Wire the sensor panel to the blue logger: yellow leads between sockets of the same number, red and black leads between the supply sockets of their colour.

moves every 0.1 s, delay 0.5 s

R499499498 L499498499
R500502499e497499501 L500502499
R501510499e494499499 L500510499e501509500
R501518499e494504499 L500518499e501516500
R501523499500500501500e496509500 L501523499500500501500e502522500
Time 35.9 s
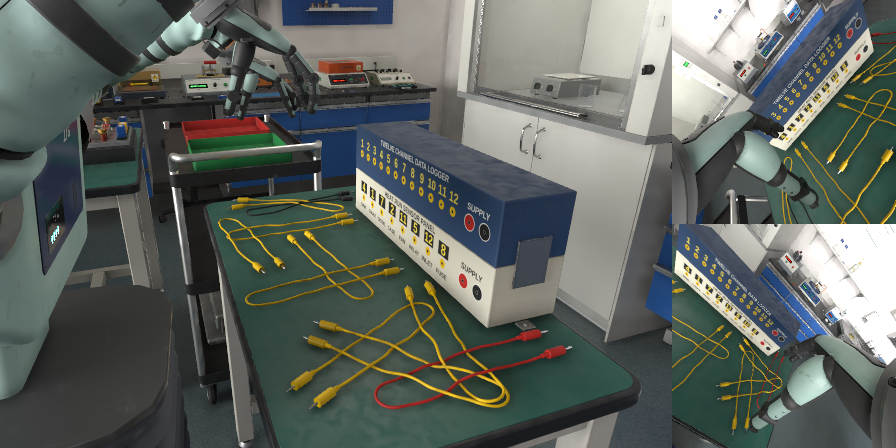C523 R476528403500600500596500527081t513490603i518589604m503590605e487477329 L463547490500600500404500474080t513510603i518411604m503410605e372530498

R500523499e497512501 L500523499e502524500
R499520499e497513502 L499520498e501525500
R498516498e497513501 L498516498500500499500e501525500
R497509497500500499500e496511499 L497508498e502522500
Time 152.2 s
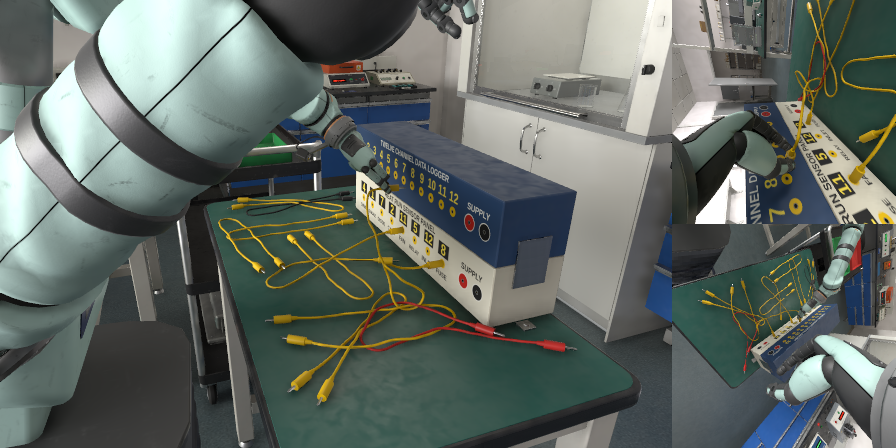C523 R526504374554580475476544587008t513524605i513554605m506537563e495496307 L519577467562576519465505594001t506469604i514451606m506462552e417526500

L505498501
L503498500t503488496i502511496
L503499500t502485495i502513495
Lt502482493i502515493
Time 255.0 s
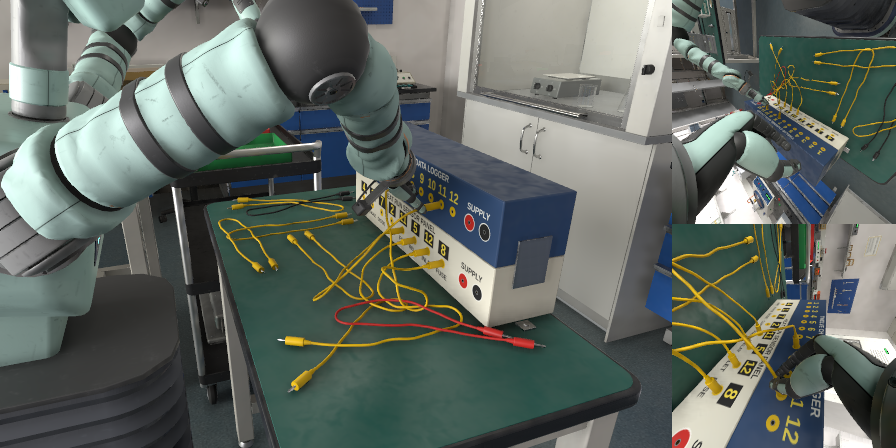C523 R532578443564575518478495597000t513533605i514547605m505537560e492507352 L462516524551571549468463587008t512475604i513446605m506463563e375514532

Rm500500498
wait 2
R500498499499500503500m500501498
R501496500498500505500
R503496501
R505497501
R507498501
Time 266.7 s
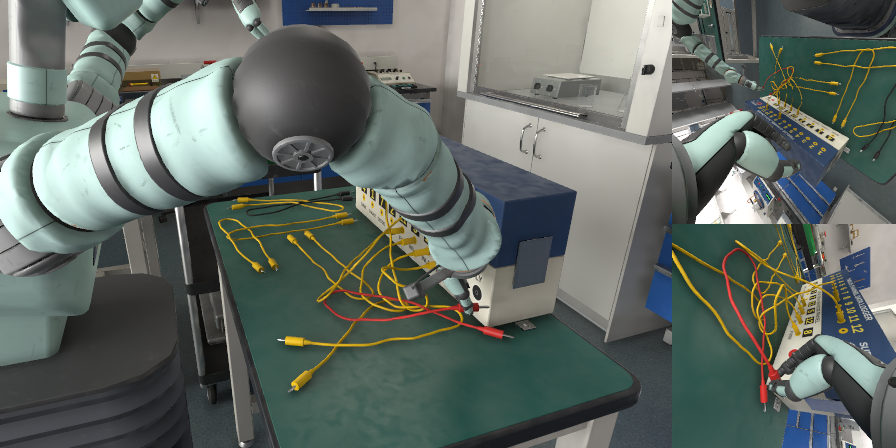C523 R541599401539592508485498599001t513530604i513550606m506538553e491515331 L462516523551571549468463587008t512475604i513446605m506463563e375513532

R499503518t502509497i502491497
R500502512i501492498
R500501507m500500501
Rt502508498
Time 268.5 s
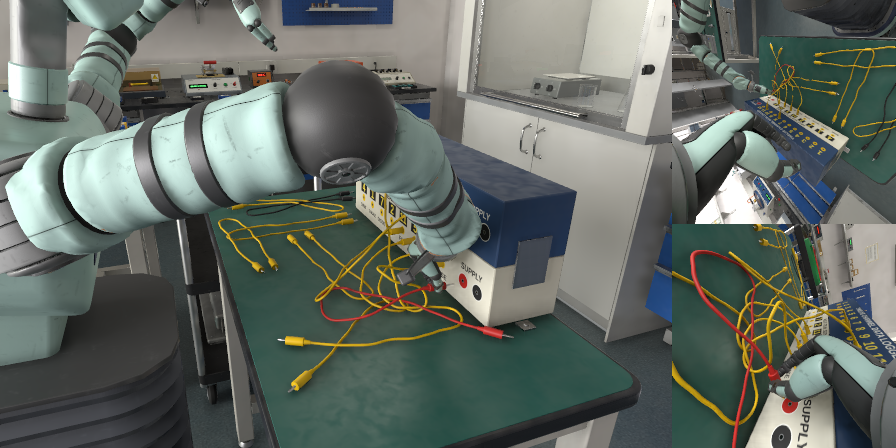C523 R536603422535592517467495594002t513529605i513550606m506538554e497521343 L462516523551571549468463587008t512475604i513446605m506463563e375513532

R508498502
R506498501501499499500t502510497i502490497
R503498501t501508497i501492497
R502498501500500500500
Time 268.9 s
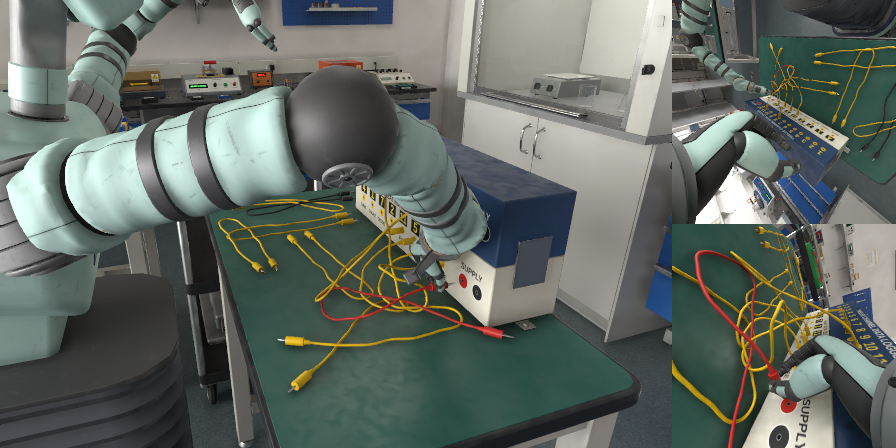C523 R537603422534592519463495593002t513529605i513550606m506538554e497523344 L462516523551571549468463587008t512475604i513446605m506463563e375513532

hold
hold
R501499499
R503499500
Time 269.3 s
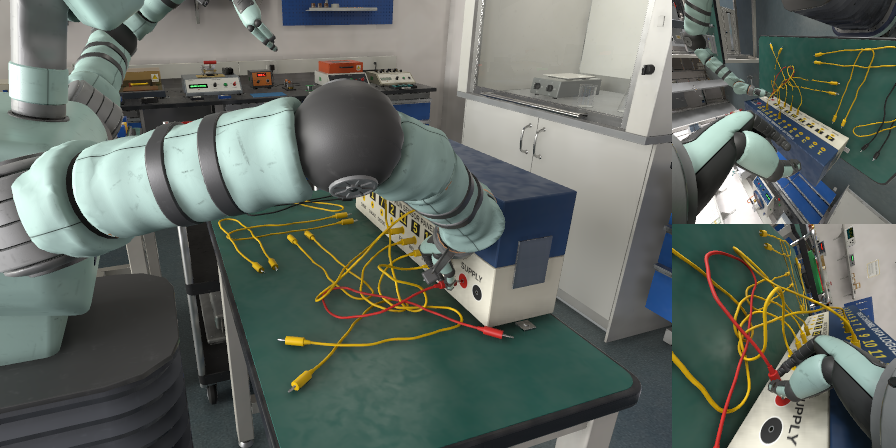C523 R541603423534592521457495590002t513529605i513550606m506538554e498525346 L462516523551571549468463587008t512475604i513446605m506463563e375513532

R504499500t501510497i502490497
R505499500t501512497i502489496m500500499
R505499501t500513496i502487495
R505500501t500514495i502485494
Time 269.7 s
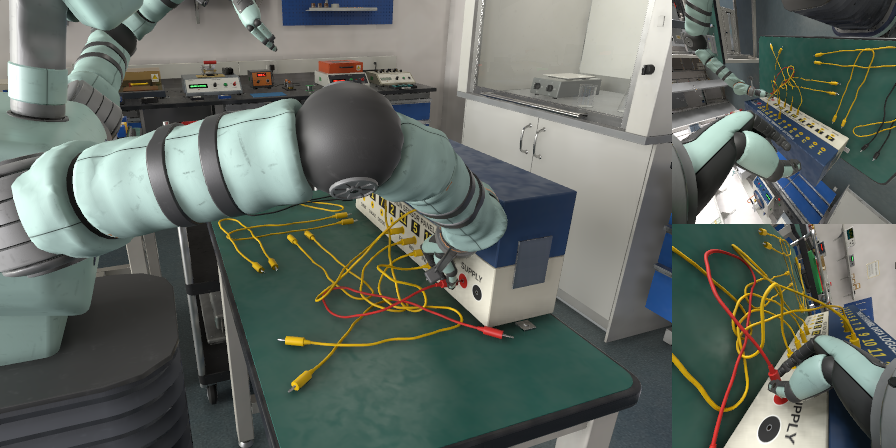C523 R542602424533592521457495590002t513529604i513550605m506538554e498526346 L462516523551571549468463587008t512475604i513446605m506463563e375513532

R505500501t500516494i503484494
R504499500i503484494
Rt498516494
R503500500i501483493
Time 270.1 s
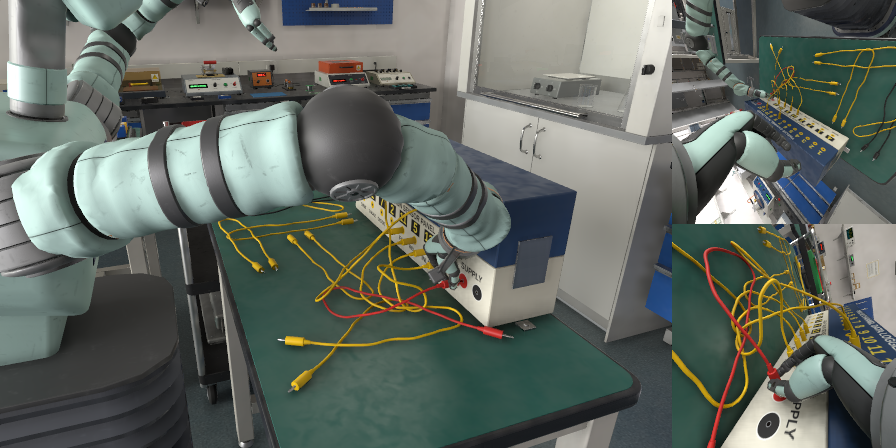C523 R543602424533592521457495590002t515530604i514550605m506538553e499526347 L462516523551571549468463587008t512475604i513446605m506463563e375513532

hold
hold
R500499499t497512496i502487496
R498499499t499504499i501496499
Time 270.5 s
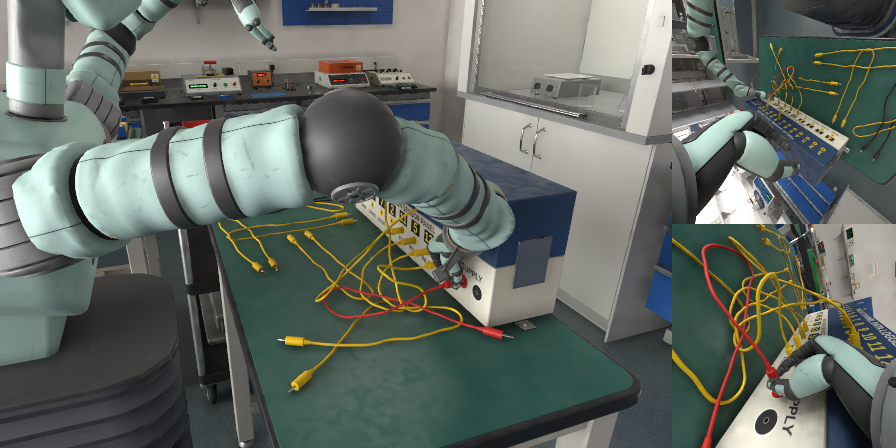C523 R544602424533592521457495590001t516530604i515549605m506538553e499527348 L462516523551571549468463587008t512475604i513446605m506463563e375513532

R498499499t500499500i500501500
Ri500501500
Rt500499500i499502500
R498499499t500498500i499502500
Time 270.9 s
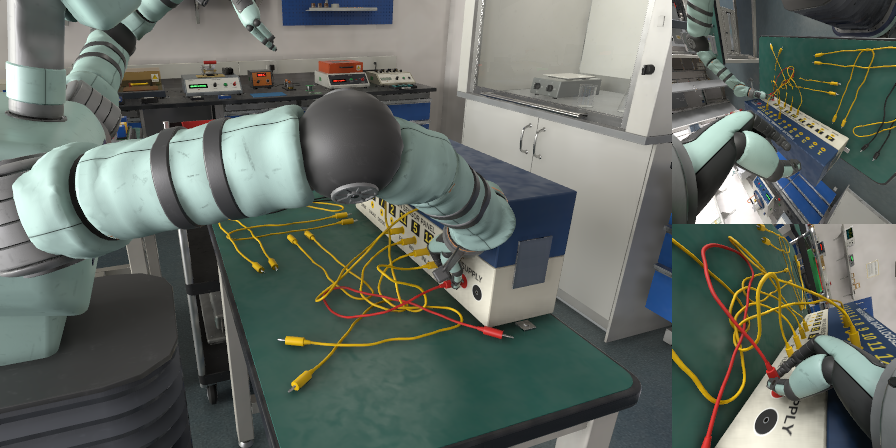C523 R544603425533592521457495590000t516530604i513549605m506538553e499527349 L462516523551571549468463587008t512475604i513446605m506463563e375513532

R496499498501502497500t500495500i500505500m500500501
R495499498503505494500t498494500m500500502
R493499497504507491500t498496500m500499506
R491500497504509489500t498498500m500499504
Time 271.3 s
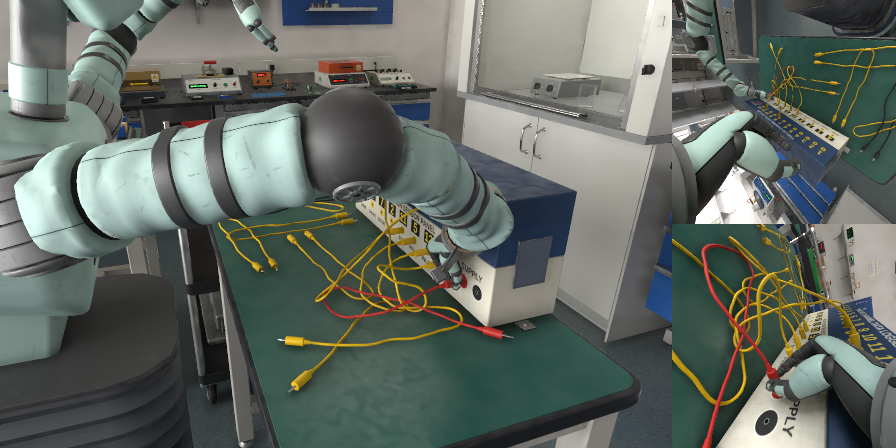C523 R544603425533592521457495590003t516528605i513551606m506538553e499527348 L462516523551571549468463587008t512475604i513446605m506463563e375513532

R491500497504510488500m499499506
R492500497504509489500t499500500m499500505
R493500497504507490500
R494500498503506492500m500500502
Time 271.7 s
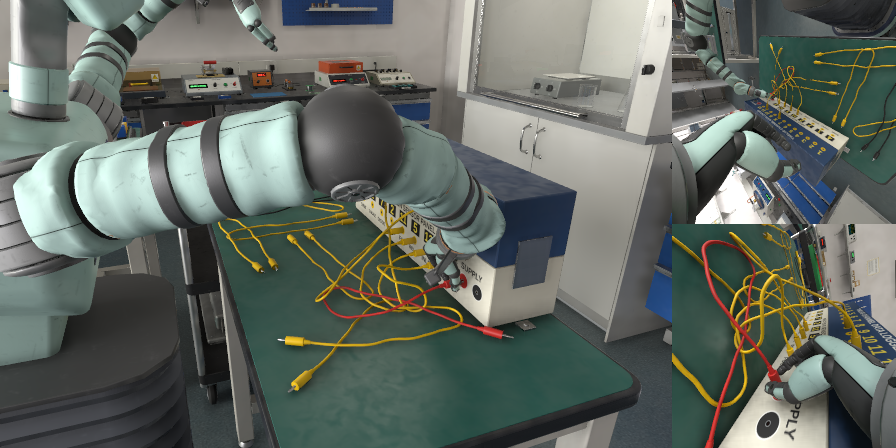C523 R543603424538590521461495592010t515524605i513555606m506538554e498526345 L462516524551571549468463587008t512475604i513446605m506463563e375513532

hold
R498499499
R499499499500500499500
hold
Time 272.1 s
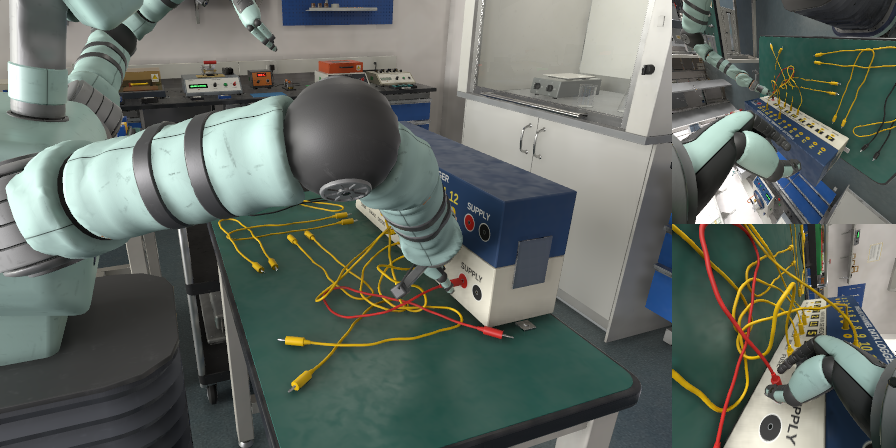C523 R540603423556581519473496596011t514522605i513556606m505536560e497524340 L462516523551571549468463587008t512475604i513446605m506463563e375513532

hold
Rt500504500i500496500
Rt499506500i500493500
hold
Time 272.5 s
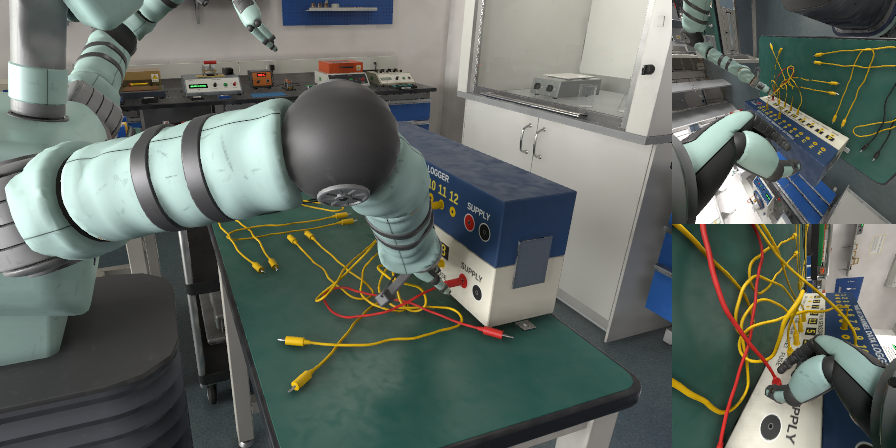C523 R539603423562576518478495597011t513522605i513556606m505536562e497524339 L462516523551571549468463587008t512475604i513446605m506463563e375513532

Rt500505500i501493500
Rt500505500i501493500
Rt500505500i501493499
Rt500506500i500497499
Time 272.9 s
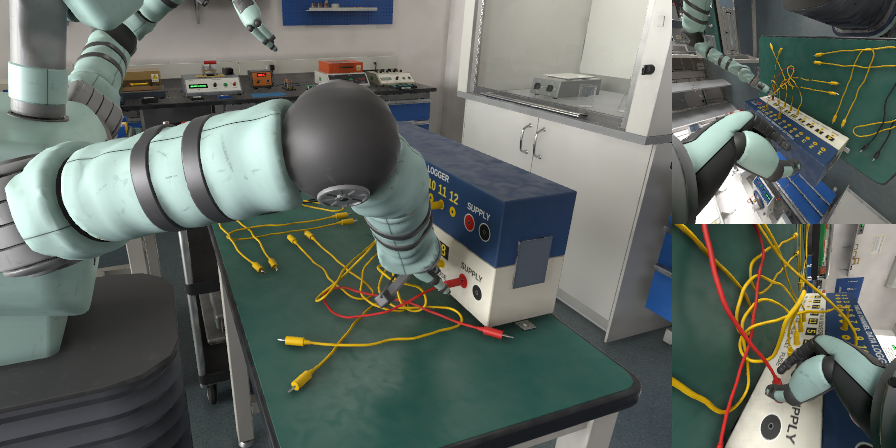C523 R539603423563576518478495597009t513524605i513555606m505536562e497524339 L462516523551571549468463587008t512475604i513446605m506463563e375513532

Rt501504498i501494498
Rt501509497i502489497m500500498
Rt501513495i502484495m500500497
hold
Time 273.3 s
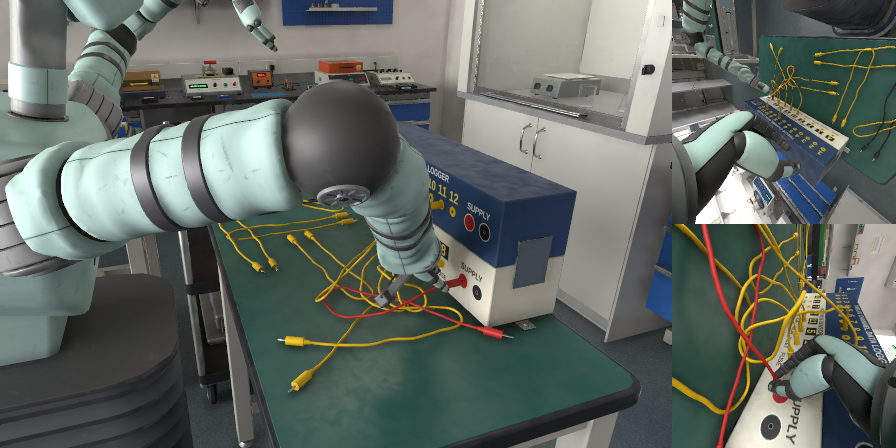C523 R539603423563576518478495597000t513530605i514547606m505536562e497524339 L462516523551571549468463587008t512475604i513446605m506463563e375513532

Rt501511496i502487495m500500497
Rt501508498i502491497
Rt501507498i502492498m500500497
hold
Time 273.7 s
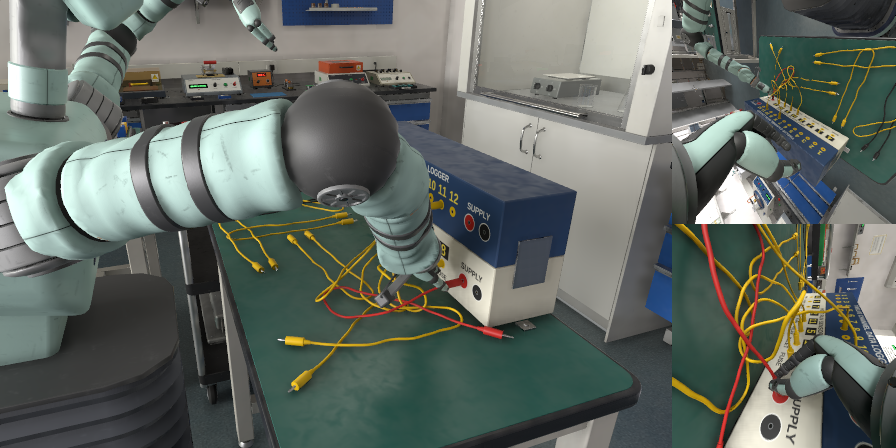C523 R539603423563576518478495597000t513531605i514546606m505536561e497524339 L462516523551571549468463587008t512475604i513446605m506463563e375513532

R501497499500500502500i501492497m500501498
R503497500499500504500
R505497501
R507498501t500511497i501492497
R509499502t500513496i501491496m500500499
R511499502t500515496i502490496m500500498
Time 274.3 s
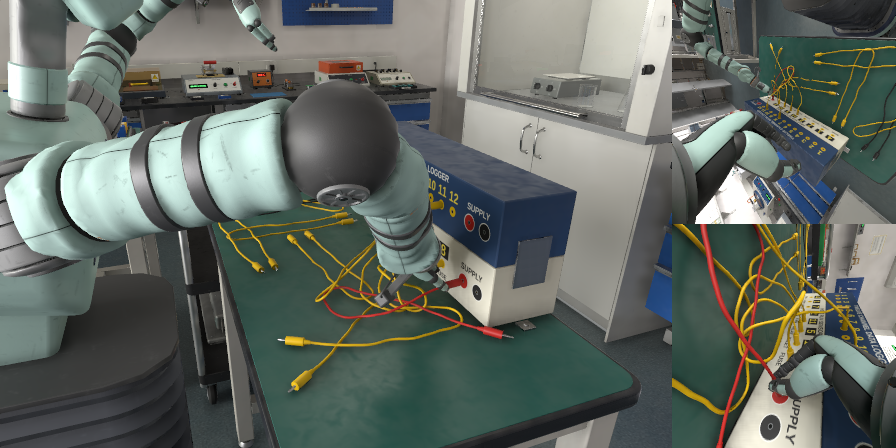C523 R539603423563576518478495597000t513530605i515544606m505536557e497524339 L462516523551571549468463587008t512475604i513446605m506463563e375513532

Rt499514496i501493497
R510500500500500499500m500500501
Ri500493497
Rt498515496
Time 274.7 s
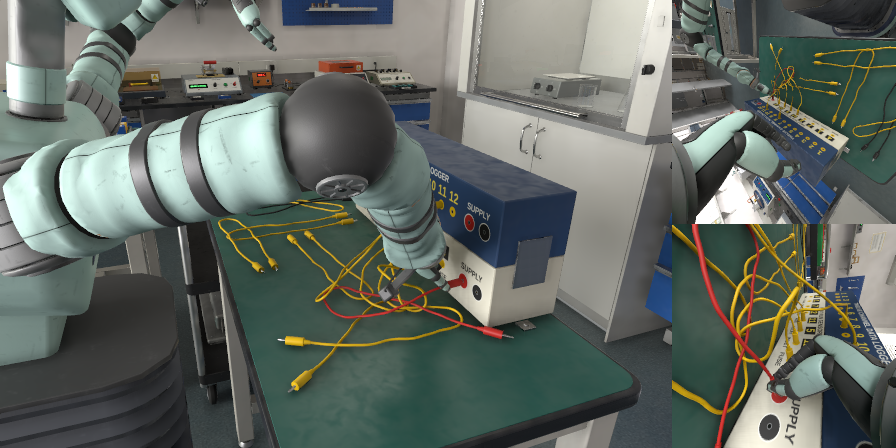C523 R540603424560578517478495597000t514528605i514542605m505537555e497523341 L462516523551571549468463587008t512475604i513446605m506463563e375513532

Rt498516496i502491497
Rt498518495i502490496m500500499
R508501501
R503501500t497512496i499495498m500500501
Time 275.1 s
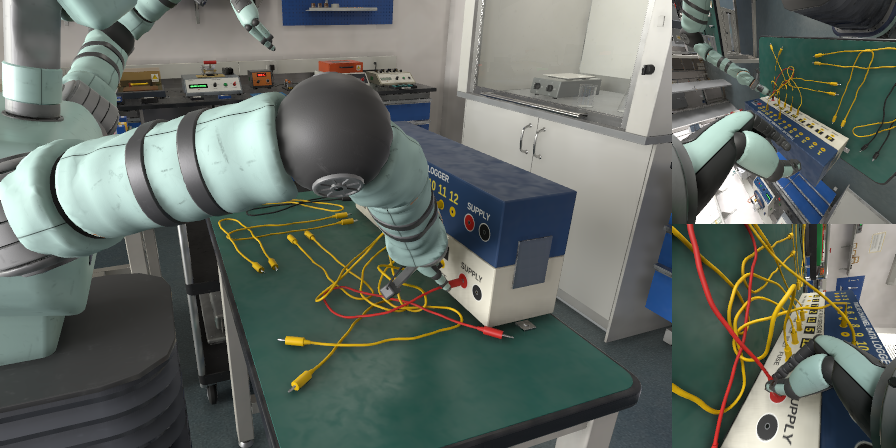C523 R540602424559579518477495597000t516528606i515540605m505537554e497524342 L461516523551571549468463587008t512475604i513446605m506463563e375513532

R498500499500500500500t496503498i496505500m500500505
R498500499t496497498i495513500
Rt497496499i496516501m500500505
Rt497496499i497515499m500499504
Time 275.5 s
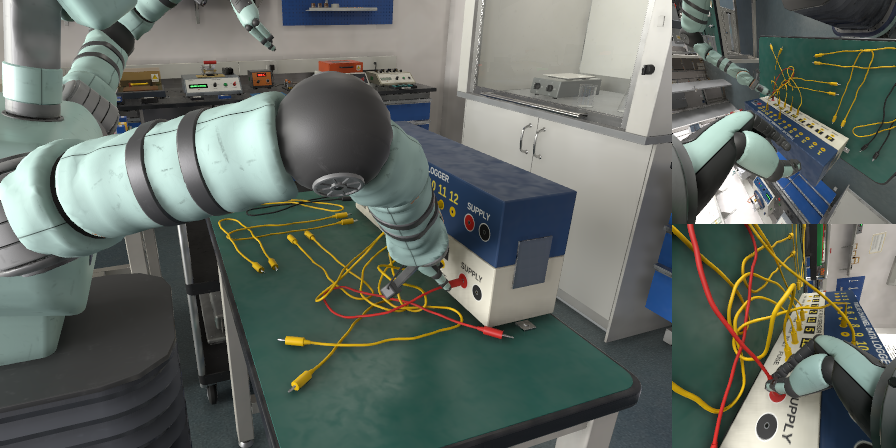C523 R540602424560578517477495597000t517529606i517540605m505537555e497524342 L461516523551571549468463587008t512475604i513446605m506463563e375513532

Rm500500502
R497498498501500499500i500501500m500500501
R496498497501500498500t501500500
R497499497501500497500i500498501
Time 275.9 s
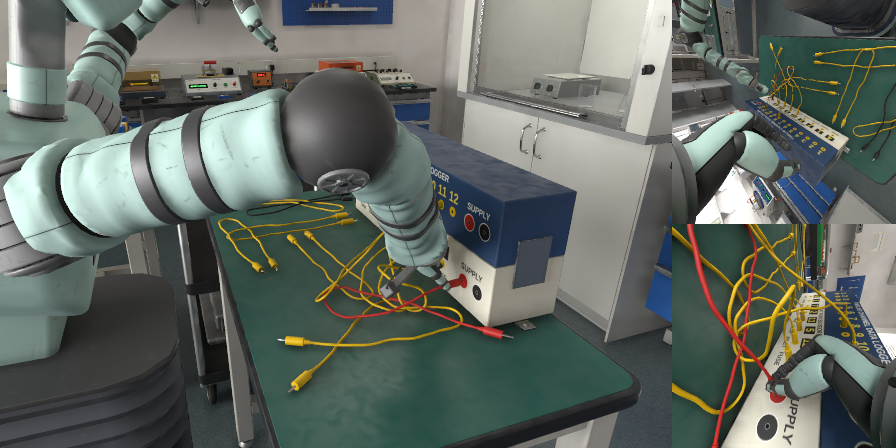C523 R540602424559579517478496597000t515528605i515542605m505537559e497523341 L463516524551571549468463587008t512475604i513446605m506463563e375513532

R497499497t501501500i500498500
R497498497501500499500
R497495498
R496492498
